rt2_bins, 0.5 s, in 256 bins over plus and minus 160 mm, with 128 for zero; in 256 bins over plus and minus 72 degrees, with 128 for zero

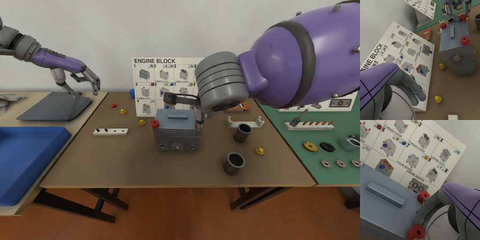R 455 -65 977, -1 0 -100, 99 -17 -1, 20, tips 14 29 124, 24 63 125, 6 64 124, -11 43 56. L 536 322 1042, 0 0 -100, -50 86 0, 38, tips 15 -21 124, 23 -73 126, 7 -74 125, -10 -40 66. Base. Head 0 45. Camera 182 0 1265, 71 0 -71, 0 -100 0

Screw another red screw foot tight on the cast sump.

0 128 126 128 128 128 28 244 128 128 128 128 128 128 128 128 128 128 128 128 128 128 128 128 128 128 155 128 128 128 128 128 128 128 128 128 128 128 128 128 128 128 128 128
